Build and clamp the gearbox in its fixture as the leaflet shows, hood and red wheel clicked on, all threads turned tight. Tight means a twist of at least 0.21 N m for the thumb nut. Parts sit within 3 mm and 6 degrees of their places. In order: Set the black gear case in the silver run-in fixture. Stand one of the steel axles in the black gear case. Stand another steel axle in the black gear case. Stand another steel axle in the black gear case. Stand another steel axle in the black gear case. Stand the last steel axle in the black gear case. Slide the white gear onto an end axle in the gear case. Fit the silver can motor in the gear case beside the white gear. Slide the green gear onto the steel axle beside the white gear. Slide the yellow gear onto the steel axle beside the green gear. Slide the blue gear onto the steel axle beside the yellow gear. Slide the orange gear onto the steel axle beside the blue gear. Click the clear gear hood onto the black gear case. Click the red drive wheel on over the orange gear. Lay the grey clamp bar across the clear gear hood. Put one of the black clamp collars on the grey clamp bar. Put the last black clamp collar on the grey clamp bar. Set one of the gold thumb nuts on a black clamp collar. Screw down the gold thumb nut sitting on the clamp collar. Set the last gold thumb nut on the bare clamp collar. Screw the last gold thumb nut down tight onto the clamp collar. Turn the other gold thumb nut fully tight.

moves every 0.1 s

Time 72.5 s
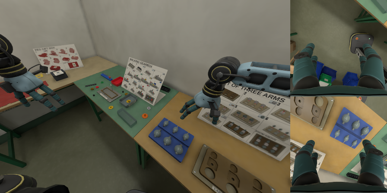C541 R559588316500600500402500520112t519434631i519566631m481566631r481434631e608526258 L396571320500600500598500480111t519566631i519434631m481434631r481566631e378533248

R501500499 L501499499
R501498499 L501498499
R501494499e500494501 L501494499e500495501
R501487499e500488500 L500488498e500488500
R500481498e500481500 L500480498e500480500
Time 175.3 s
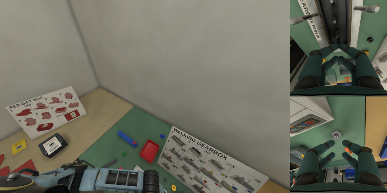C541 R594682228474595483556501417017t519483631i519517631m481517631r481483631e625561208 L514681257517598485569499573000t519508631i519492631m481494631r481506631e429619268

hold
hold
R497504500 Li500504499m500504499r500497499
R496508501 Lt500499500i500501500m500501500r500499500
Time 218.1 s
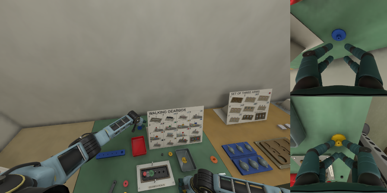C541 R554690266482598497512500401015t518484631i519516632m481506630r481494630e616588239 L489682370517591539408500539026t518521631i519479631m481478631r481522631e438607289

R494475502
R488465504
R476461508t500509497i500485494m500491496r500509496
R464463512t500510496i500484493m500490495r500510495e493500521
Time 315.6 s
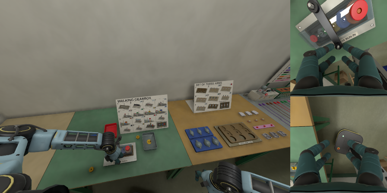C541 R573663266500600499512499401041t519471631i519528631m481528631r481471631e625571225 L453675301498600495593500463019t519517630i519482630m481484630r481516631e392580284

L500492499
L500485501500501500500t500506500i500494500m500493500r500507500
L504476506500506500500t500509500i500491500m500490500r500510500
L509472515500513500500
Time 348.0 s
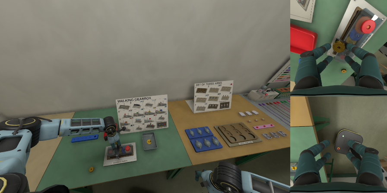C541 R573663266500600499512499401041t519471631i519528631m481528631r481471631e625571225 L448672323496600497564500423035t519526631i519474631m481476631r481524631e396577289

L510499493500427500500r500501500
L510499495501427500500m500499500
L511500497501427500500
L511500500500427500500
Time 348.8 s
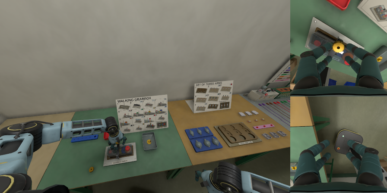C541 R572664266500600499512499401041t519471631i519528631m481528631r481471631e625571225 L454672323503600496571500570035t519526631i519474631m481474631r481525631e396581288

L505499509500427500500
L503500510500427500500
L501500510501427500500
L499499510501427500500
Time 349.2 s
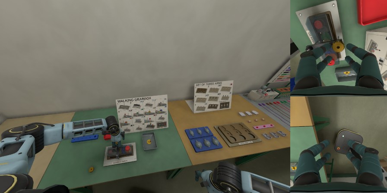C541 R572664266500600499512499401041t519471631i519528631m481528631r481471631e625571225 L456672326505600499507500600035t519526631i519474631m481474631r481525631e397584287

L496499510501427500500
L493499508500427500500t500495500i500506500m500506500r500494500e500504498
L492500507500426500500t500497500i500505499m500504499r500496499
L490500506500427500500t500487497i500520494m500520494r500480494
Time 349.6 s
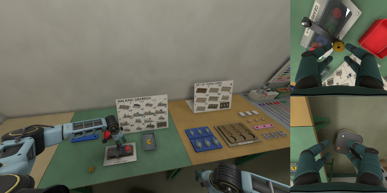C541 R572664266500600499512499401041t519471631i519528631m481528631r481471631e625571225 L455672329503600503432500573030t519524631i519477631m481477631r481523631e397586286

L490500504501431500500t500496500i500505500m500504500r500496500
L490499502501438500500t500502501i500498501m500502502r500498502
L493499500501456500500t500494498i500510497m500504499r500496499
L496500500500477500500t500481492i500529486m500524488r500477488
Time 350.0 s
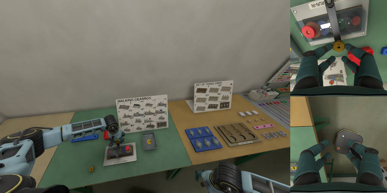C541 R572663266500600499512499401041t519471631i519528631m481528631r481471631e625571225 L452672331500600505400500507026t519522631i519479631m481484630r481516630e396587284

L501500499500508500500t500471485i500542473m500537474r500463474
L505499498500534500500t500471485i500542472m500530478r500470478
L508499497500554500500m500527481r500473481
L510499495500565500500t499472486i500541473m500526481e502493507
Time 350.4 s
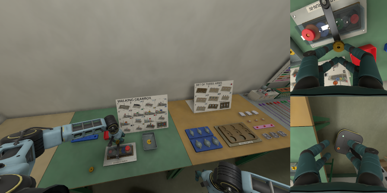C541 R573663266500600499512499401041t519471631i519528631m481528631r481471631e625571225 L452672330501600505403500524021t519519630i519481630m481495626r481505626e396587284

L509499493500571500500t499473487i500541474m500526482r500474482
L508499491500573500500
L506499490500574500500
L504499489500574500500t501474488i500540476m500525483r500475483
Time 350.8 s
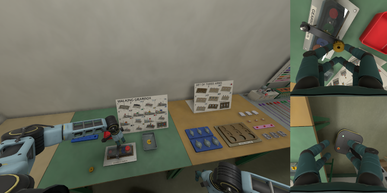C541 R572664266500600499512499401041t519471631i519528631m481528631r481471631e625571225 L455672328504600503441500581021t518519630i519481630m481495626r481505626e397585286

L502499489500574500500i500539476m500524483r500476483
L500499488500573500500
L497499489500573500500t500475489i500539477m500524484r500476484
L495499489500573500500e499491505
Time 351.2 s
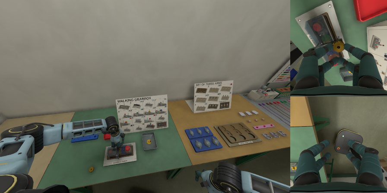C541 R572664266500600499512499401041t519471631i519528631m481528631r481471631e625571225 L456672324505600498530500595021t519519630i519481630m481495626r481505626e396583287

L493499491500574500500
L491499492500574500500
L490499494500574500500t500476489i500538478m500523485r500478485
L489499496500574500500i500537478m500522485
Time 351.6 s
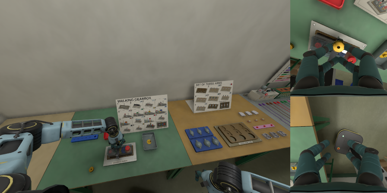C541 R572663266500600499512499401041t519471631i519528631m481528631r481471631e625571225 L454672322502600496586500552021t519519630i519481631m481495626r481505626e396580288

L488499499500573500500t500477490i500537479m500522486r500478486
L488499501500573500500r500479486
L489499504500573500500m500521486
L490499506500574500500e501492505
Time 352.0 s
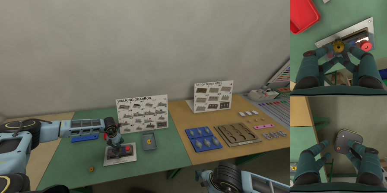C541 R573663266500600499512499401041t519471631i519528631m481528631r481471631e625571225 L450672322498600495593500462021t519519630i519481631m481495626r481505626e395579289

L492499508500574500500e502492506
L493499509500574500500e503491507
L495499510500574500500e503494506
L498499511500573500500e503493506
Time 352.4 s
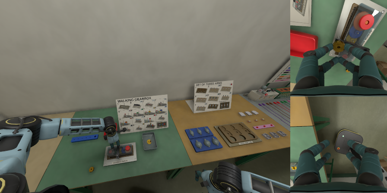C541 R573663266500600499512499401041t519471631i519528631m481528631r481471631e625571225 L447672324495600498535500406021t519519630i519481630m481495626r481505626e396576290

L500499511500573500500
L502499511500573500500i500536480m500521487r500480487
L504499510500569500500
L505499508500562500500
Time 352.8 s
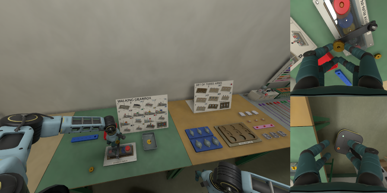C541 R573663266500600499512499401041t519471631i519528631m481528631r481471631e625571225 L447672328495600502456500410021t519519630i519481630m481495626r481505626e397574292

L504499505500543500500
hold
L501499500500509500500
hold
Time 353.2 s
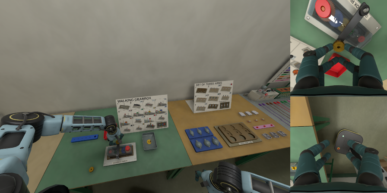C541 R573663266500600499512499401041t519471631i519528631m481528631r481471631e625571225 L448672329496600504426500432021t519519630i519481631m481495627r481505626e398574293

hold
Lt499478490i500535480m500520487
Lt500488496i500519492m500511494r500489494
L500499500500502500500t501500500i500500501m500501500r500501500
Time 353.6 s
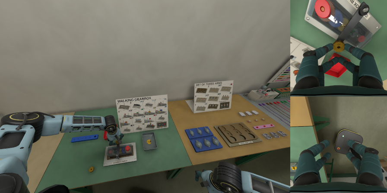C541 R573663266500600499512499401041t519471631i519528631m481528631r481471631e625571225 L448672329496600504426500433021t519519630i519481630m481495627r481505626e398574293

L499499499500492500500t500502500i500498500m500498500r500502500
L498500496500474500500t500504500i500496500m500496500r500504500
L496500493500454500500t500506500i500494500m500488502r500511502
L496500490500440500500t500506500i500495500m500486503r500514503
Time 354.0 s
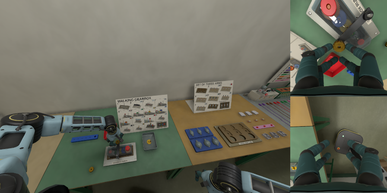C541 R573663266500600499512499401041t519471631i519528631m481528631r481471631e625571225 L448672329496600503436500423028t519523630i519478631m481492627r481509627e397574292

L496499489500432500500t500502500i500498500m500487503r500513503
L498499488501429500500t499499500m500491502r500509502
L500500488501428500500m500494501r500506501
L502500488500428500500t500499501e499504497
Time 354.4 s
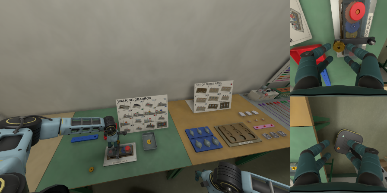C541 R572663266500600499512499401041t519471631i519528631m481528631r481471631e625571225 L447672325495600499516500401035t518526630i519475631m481477630r481523630e396576290

L505500490500428500500r500502501
L507500491500428500500
L508499492500428500500
L509499493500428500500
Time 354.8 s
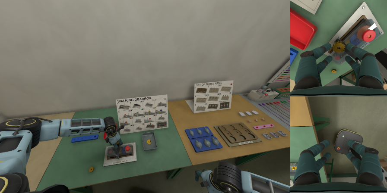C541 R572664266500600499512499401041t519471631i519528631m481528631r481471631e625571225 L449673322497600496583500444034t519526631i519475631m481475630r481525631e396578289

L510499496501428500500
L511500498501427500500
L511500500500427500500t500494500i500505500m500509501r500495500
L510500502500427500500e503505500
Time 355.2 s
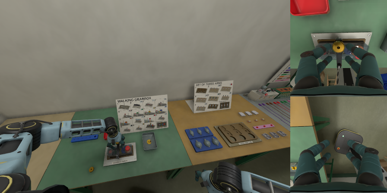C541 R573664266500600499512499401041t519471631i519528631m481528631r481471631e625571225 L452672322501600495598500522032t519524631i519476631m481476631r481525631e396580288

L509500504500430500500t500494500i500505500m500504500r500495500
L508499506500434500500t500494500i500505500m500504500r500495500
L505499505500447500500t500499500i500501500r500495500
L503499503500466500500t500493497i500510497m500510497r500491497
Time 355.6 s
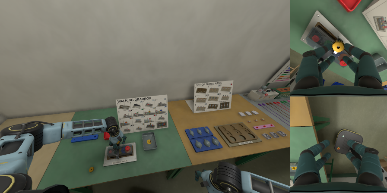C541 R572664266500600499512499401041t519471631i519528631m481528631r481471631e625571225 L455673323504600497557500582025t519520632i519478632m481483631r481518631e396582288

L500500500500493500500t500482492i500526488m500524488r500477489
L498500496500521500500t500475487i500537480m500533480r500468481
L495499494500544500500t500478490i500533483m500522486r500478487
L493499493500560500500t500480491i500531484m500516490r500484490
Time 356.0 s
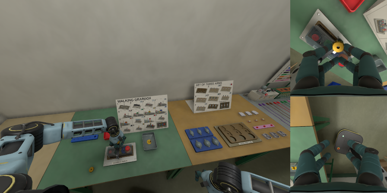C541 R572664266500600499512499401041t519471631i519528631m481528631r481471631e625571225 L455673323504600496565500576021t519518630i519480631m481496626r481506626e396582287

L490499493500568500500t500481492i500530485m500515491r500485491
L489499495500571500500i500530486r500485492
L488499497500572500500t500482492i500529486m500514492r500486492
L488499500500572500500e499491504
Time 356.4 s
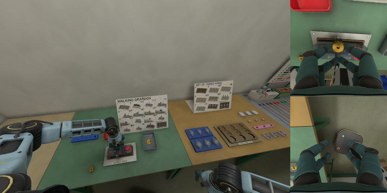C541 R572664266500600499512499401041t519471631i519528631m481528631r481471631e625571225 L452673321500600495598501519021t519518630i519480631m481496626r481507627e396580288

L488499502500572500500e499490505
L489499504500572500500
L490499506500573500500
L492499508500573500500
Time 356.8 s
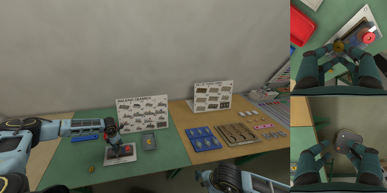C541 R572663266500600499512499401041t519471631i519528631m481528631r481471631e625571225 L448673322496600496575501434021t519518630i519480631m481496626r481507627e396577290

L494499510500573500500
L496499511500572500500
L498499511500572500500
L501499511500572500500t499480492i500530486m500515491r500485492
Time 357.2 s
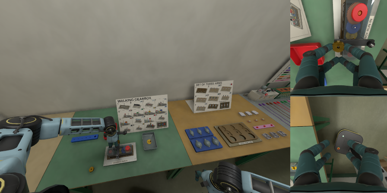C541 R573663266500600499512499401041t519471631i519528631m481528631r481471631e625571225 L447673326494600500503500400021t519518630i519480631m481496626r481507627e396576291

L503499511500570500500
L504499509500566500500e505494507
L504499507500552500500e505494507
L503499504500532500500
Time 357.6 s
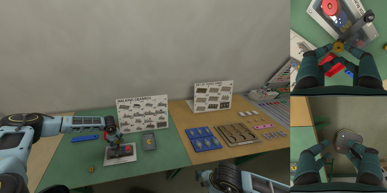C541 R573663266500600499512499401041t519471631i519528631m481528631r481471631e625571225 L448673328496600503441500420021t518518631i519480631m481496626r481507627e397574292

L502499502500515500500
hold
Lt500481492i500528486m500514492r500486492
hold
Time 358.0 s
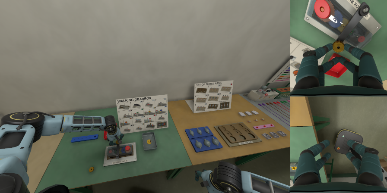C541 R573663266500600499512499401041t519471631i519528631m481528631r481471631e625571225 L448673329496600504425500433021t518518631i519480631m481496626r481507627e398574293

Lt500486495i500522491m500511495r500489495
Lt500495498i500508497m500504498r500496498
Lt500501500i500499500m500499500r500501500
Lt500503500i500497500m500497500r500503500
Lt500504500i500495500m500495500r500505500
Lt500506500i500493500m500486502r500512502
Li500497500m500485503r500513503
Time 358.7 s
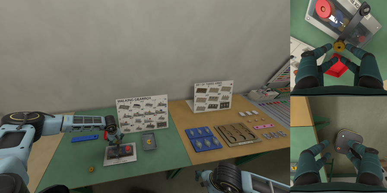C541 R572663266500600499512499401041t519471631i519528631m481528631r481471631e625571225 L448673329496600504426500433032t518524631i519476631m481489627r481513628e398574293

Lt500501500m500487503r500511503
Lm500491502r500507502
Lr500504501
Lm500497501r500503501
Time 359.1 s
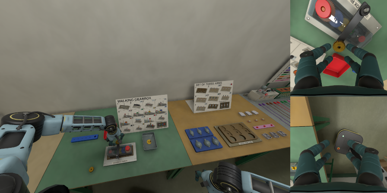C541 R572663266500600499512499401041t519471631i519528631m481528631r481471631e625571225 L448673329496600504426500433035t518526631i519474631m481476631r481524631e398574293

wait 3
L500498499
L500492499
L499485498
L497477496500498500500
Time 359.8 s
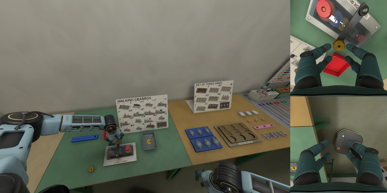C541 R572663266500600499512499401041t519471631i519528631m481528631r481471631e625571225 L448671329496600504426500433035t518526631i519474631m481475631r481525631e397573292

L492473491500494500500t500501500i500499500m500498500r500502500
L479482480500484500500
L467497468500474500500
L458512458500466500500t500501500
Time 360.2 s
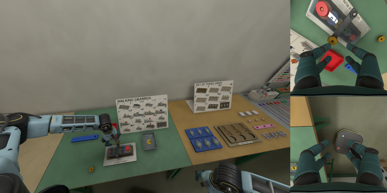C541 R572664266500600499512499401041t519471631i519528631m481528631r481471631e625571225 L444664326496600504433500426036t518526631i519474631m481473631r481527631e390569287

L455520454500463500500
L454524452500462500500
L454526452499462500500
L455526452499462500500
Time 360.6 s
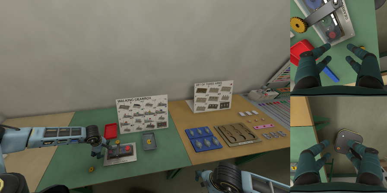C541 R573663266500600499512499401041t519471631i519528631m481528631r481471631e625571225 L428672310495600502474501404037t518527631i519473631m481473631r481527631e383568275

L456526452500462500500
L458525453500463500500
L462522457500466500500
L470518465500473500500
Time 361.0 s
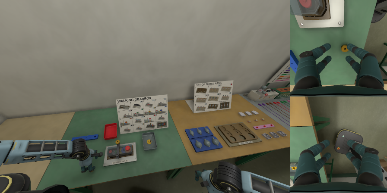C541 R573663266500600499512499401041t519471631i519528631m481528631r481471631e625571225 L415680295495600500515500401037t518527631i519473631m481473631r481527631e379566267

L478512475500481501500
L488507485500489501500
hold
L498501497500498500500
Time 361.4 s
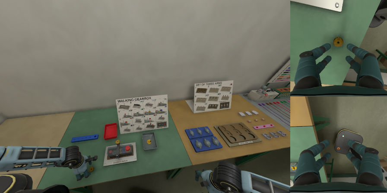C541 R573663266500600499512499401041t519471631i519528631m481528631r481471631e625571225 L409684289494600499532500405037t518527631i519473631m481473631r481527631e378565265

hold
hold
hold
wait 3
L500504499
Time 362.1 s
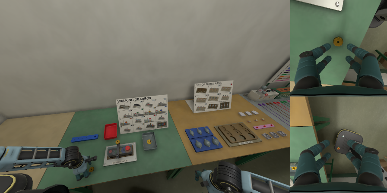C541 R573663266500600499512499401041t519471631i519528631m481528631r481471631e625571225 L409684289495600499532500405037t518527631i519473631m481473631r481527631e378565265

L500508499
L499514500500501500500
L499518500
L500518500
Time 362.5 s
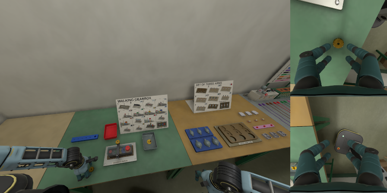C541 R573663266500600499512499401041t519471631i519528631m481528631r481471631e625571225 L408688289495600498532500405037t518527631i519473631m481473631r481527631e379568267

L500515499
hold
hold
hold
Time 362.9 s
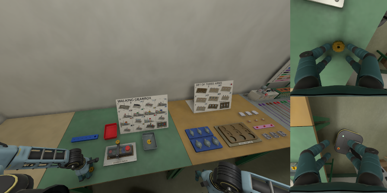C541 R573663266500600499512499401041t519471631i519528631m481528631r481471631e625571225 L408692289495600498531500405037t518527631i519473631m481473631r481527631e380570269

L500500499
Lt500494500i500505500m500506500r500494500
Lt500488500i500511500m500512500r500488500
Lt500488500i500511500m500512500r500488500
Lt500494500i500506500m500506500r500494500
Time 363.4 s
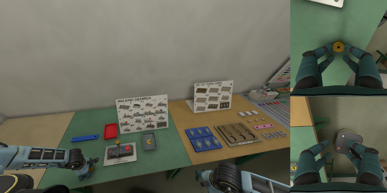C541 R573663266500600499512499401041t519471631i519528631m481528631r481471631e625571225 L408691289495600498531500405024t518520632i519479631m481482631r481518631e380570269

L499500500500500500500t500499498i500504498m500502498r500498498
L499501500t500496497i500510496m500505497r500495497
Lt500494497i500512495m500507496r500492496
Lt500493498
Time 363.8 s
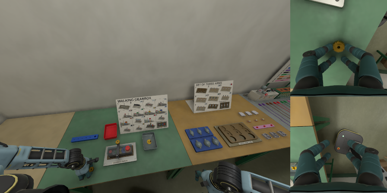C541 R573663266500600499512499401041t519471631i519528631m481528631r481471631e625571225 L408692289495600498531500405023t518520630i519480631m481487629r481512629e380570269

Lt500491498i500512496m500506498r500494498
hold
Lm500502500
Li500513496
hold
L501497499
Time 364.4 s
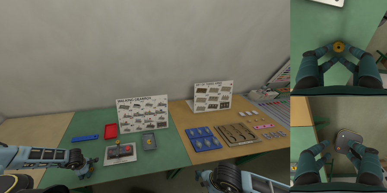C541 R573663266500600499512499401041t519471631i519528631m481528631r481471631e625571225 L408692289495600498531500405023t518519631i519480631m481492627r481507627e380570269

L501491499
L508483501500494500500
L520476503500485500500
L534472504500475500500
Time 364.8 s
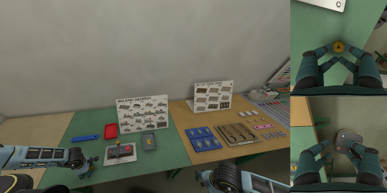C541 R573663266500600499512499401041t519471631i519528631m481528631r481471631e625571225 L411687289495600498537500407023t518519631i519480631m481492627r481507627e379568267

L546471506500467500500
L553471507500462500500
L556471509500459500500e509506519
L557471509500458500500
